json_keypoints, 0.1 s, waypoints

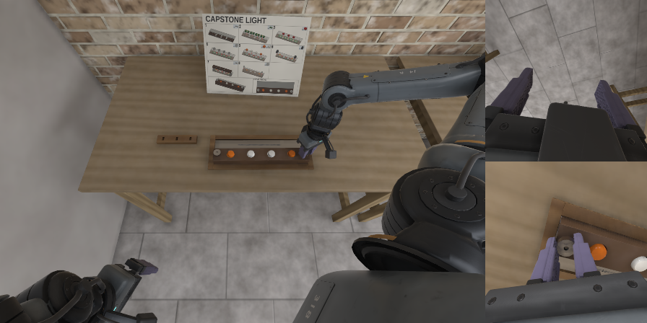R 249 -493 895, 0 0 -100, 40 92 0, 24. L 340 120 1077, 0 0 -100, 20 -98 0, 94. Base. Head -52 63. Camera 199 -50 1565, 28 -36 -89, -79 -62 0
{"right": {"points": [249.6, -493.1, 1014.5, 240.7, -513.6, 894.6, 258.1, -473.2, 894.5]}, "left": {"points": [339.9, 120.7, 1196.8, 350.7, 64.6, 1076.9, 328.4, 176.4, 1076.7]}, "base": [0.0, 0.0, 0.000], "head": [-0.906, 1.100]}

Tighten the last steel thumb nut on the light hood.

{"right": {"points": [250.6, -493.2, 1015.1, 242.8, -500.1, 895.1, 257.8, -486.9, 895.1]}, "left": {"points": [340.3, 120.8, 1197.0, 351.2, 64.7, 1077.1, 328.9, 176.5, 1076.9]}, "base": [0.5, 0.3, 0.000], "head": [-0.888, 1.098]}
